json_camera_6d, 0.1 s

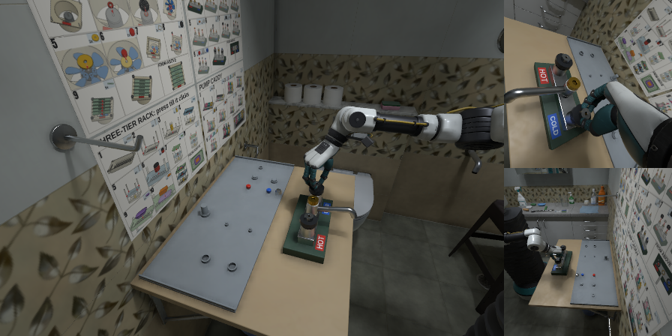R 214 48 836, 4 83 55, -91 26 -33, 16, tips 13 31 124, 24 62 126, 7 62 125, -11 43 56, -22 42 51. Base. Camera 638, -3 -84 -55
{"arm": {"position": [0.214, 0.048, 0.836], "rotation": [0.415, 0.487, -0.768, -0.909, 0.259, -0.327], "gripper": 0.016, "thumb": [0.013, 0.031, 0.124], "index": [0.024, 0.062, 0.126], "middle": [0.007, 0.062, 0.125], "ring": [-0.011, 0.043, 0.056], "little": [-0.022, 0.042, 0.051]}, "base": [0.000, 0.000, 0.000]}

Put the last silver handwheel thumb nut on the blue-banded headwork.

{"arm": {"position": [0.215, 0.049, 0.836], "rotation": [0.088, 0.542, -0.836, -0.995, 0.078, -0.054], "gripper": 0.001, "thumb": [0.017, 0.050, 0.118], "index": [0.022, 0.050, 0.122], "middle": [0.006, 0.052, 0.121], "ring": [-0.010, 0.042, 0.056], "little": [-0.021, 0.041, 0.052]}, "base": [0.000, 0.000, 0.000]}
